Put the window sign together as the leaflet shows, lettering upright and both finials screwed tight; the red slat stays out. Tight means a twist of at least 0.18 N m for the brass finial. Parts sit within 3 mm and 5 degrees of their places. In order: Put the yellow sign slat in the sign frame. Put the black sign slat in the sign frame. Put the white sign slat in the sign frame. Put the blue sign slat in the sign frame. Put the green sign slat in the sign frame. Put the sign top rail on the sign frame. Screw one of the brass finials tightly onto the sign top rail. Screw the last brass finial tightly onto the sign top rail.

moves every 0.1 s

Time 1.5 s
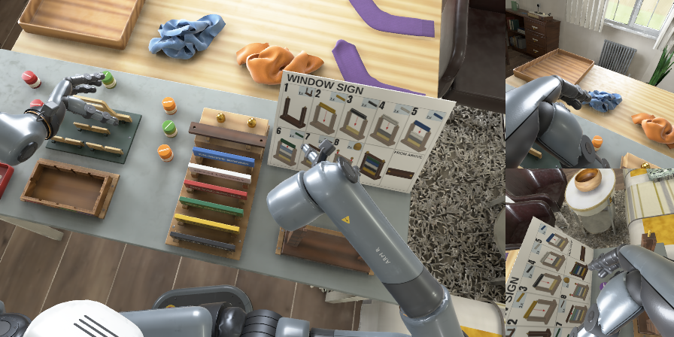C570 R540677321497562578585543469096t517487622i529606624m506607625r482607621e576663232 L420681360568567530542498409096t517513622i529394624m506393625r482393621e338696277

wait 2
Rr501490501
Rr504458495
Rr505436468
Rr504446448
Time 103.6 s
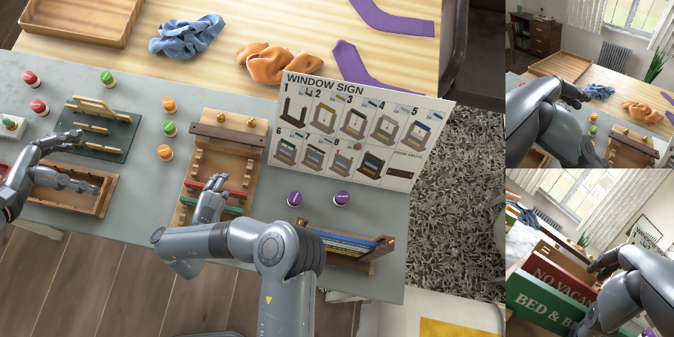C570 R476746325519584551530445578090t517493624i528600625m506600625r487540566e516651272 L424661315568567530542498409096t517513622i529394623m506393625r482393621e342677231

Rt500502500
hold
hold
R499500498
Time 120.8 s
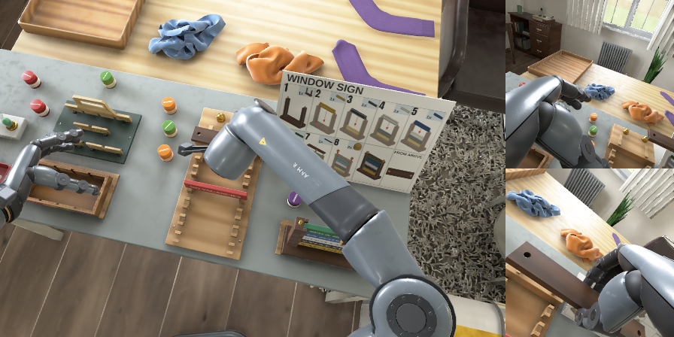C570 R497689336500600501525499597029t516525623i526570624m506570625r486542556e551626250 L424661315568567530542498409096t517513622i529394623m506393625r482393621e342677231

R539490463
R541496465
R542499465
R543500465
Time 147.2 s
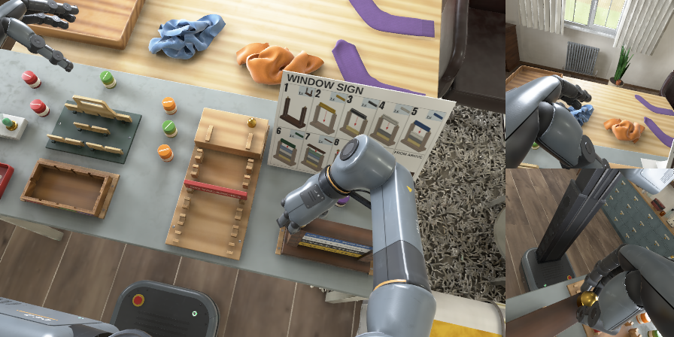C570 R527696296501600500406501467017t516528623i525562624m506562624r486543556e536617229 L419637365574567509513498401096t517513622i529394623m506393625r482393621e316653310

R500500498501552501500
R500500498501552500500
R500501499501552500500
R500500499501552500500
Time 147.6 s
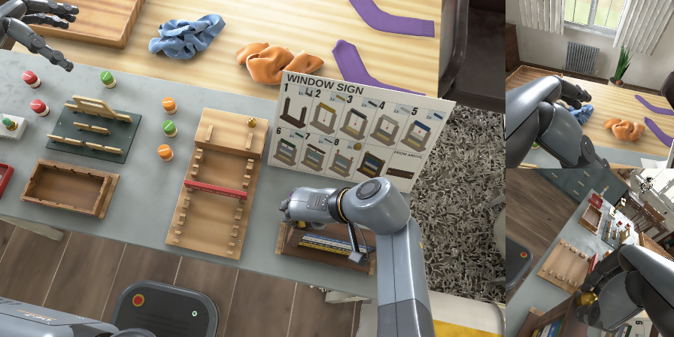C570 R527696296501600500409501542017t516529624i525562625m506563624r486543556e532612213 L419637365574567508513498401096t517513622i529394623m506393625r482393621e316653310

R500500499501550500500
R500500499501533500500
R500500499501513500500
hold
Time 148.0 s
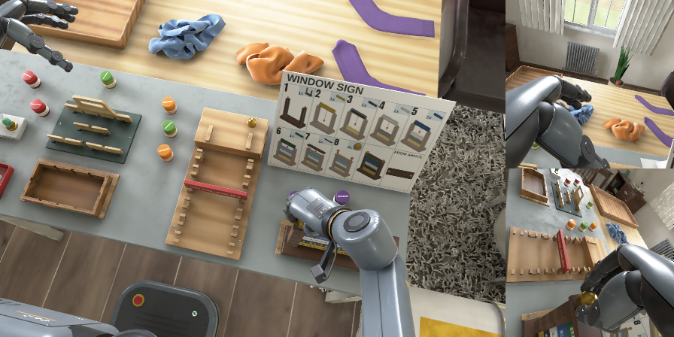C570 R527696295501600500439500579017t517529624i525562625m506563624r486543556e527608203 L418637365574567509513498401096t517513622i529394623m506393625r482393621e316653310

hold
hold
R500500499500498500500t502509498i500494498m500497499
R500499498500495500500t500501500i500499500m500499500
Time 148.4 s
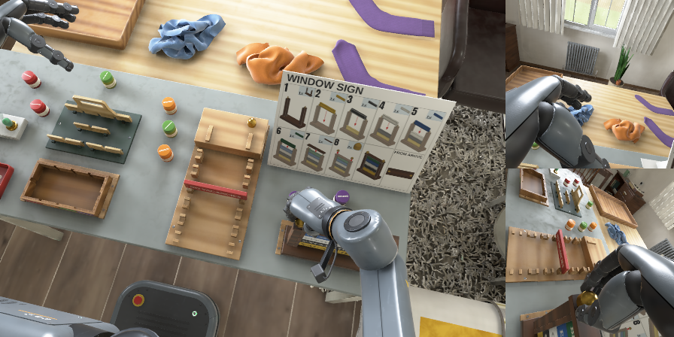C570 R527696296500600500438500578018t517529624i525563625m506563624r486543556e527608203 L419637365574567509513498401096t517513622i529394623m506393625r482393621e316653310

R501499499500489500500t500499500i500501500m500501500
R501499500500481500500t500499500i500502500m500502500
R501499501500467500500t500498500i500502500m500502500
R501499500499455500500t500497500i500502500m500502500
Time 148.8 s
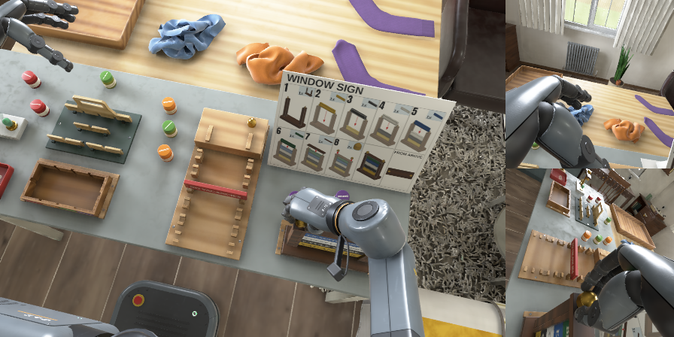C570 R527695295500600501418500557022t517527624i525565626m506566625r486543556e530610208 L419637365574567509513498401096t517513622i529394623m506393625r482393621e316653310

R501500500499449500500t500493499i501509499m500507499r500499503
R501501501499448500500t500495500i501507499m500508499r500498506
R500500501499448500500r500497507
R500499500499448499500i500501500m500501500r500498506
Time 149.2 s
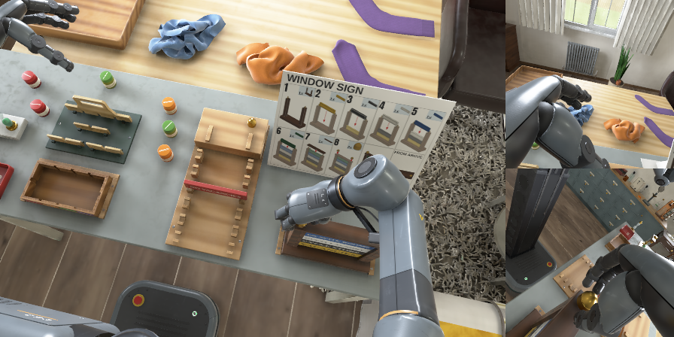C570 R527695295500600501401500484035t517521624i526572625m506573624r487541562e535617224 L419637365574567509514498401096t517513622i529394623m506393625r482393621e316653310

R500500500499447499500r500499505e502508536
R500500501498447499500r500500503
R500499502499448499500
R500500501499448499500
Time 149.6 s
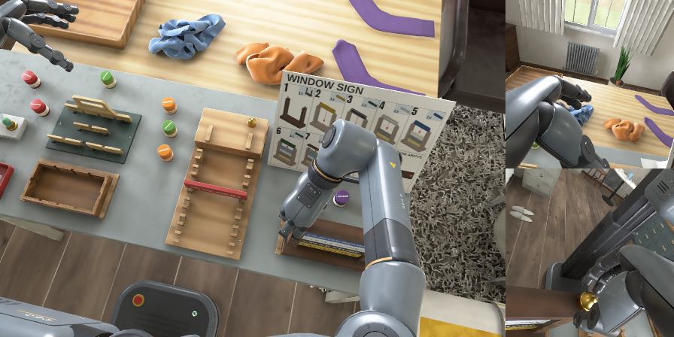C570 R527695296500600501441500419035t517521624i526572625m506572624r487540566e536620238 L419637365574567509514498401096t517513622i529394623m506393625r482393621e316653310

R500499500499448499500
R499500500499448499500
R499499501500447499500
R499500501500447499500
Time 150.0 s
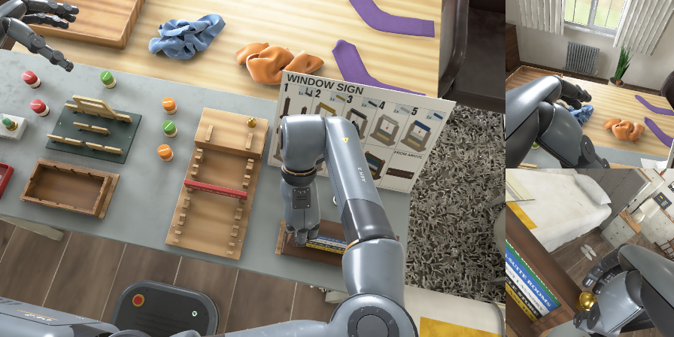C570 R527695296500600500515500401035t517521624i526572625m506572624r487540566e535619242 L419637365574567509513498401096t517513622i529394623m506393625r482393621e316653310

R500500500500448499500
R500499500500448499500e499488486
R499499500499448499500
R499499500499448500500
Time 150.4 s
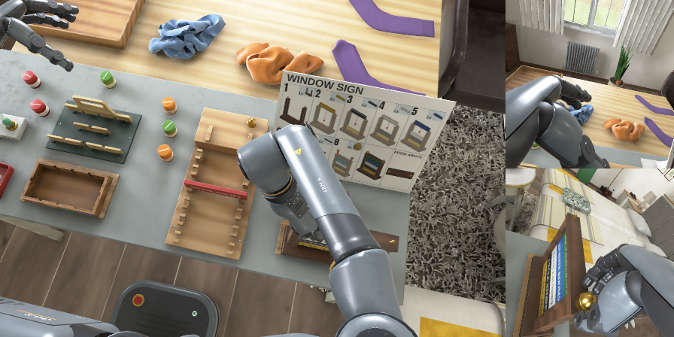C570 R527695296501600500580500440035t517521624i526572625m506572624r487540566e535615236 L419637365574567508513498401096t517513622i529394623m506393625r482393621e316653310

R499500499500448500500
R499500499500448500500
R499500499500448500500
R499500499500448500500
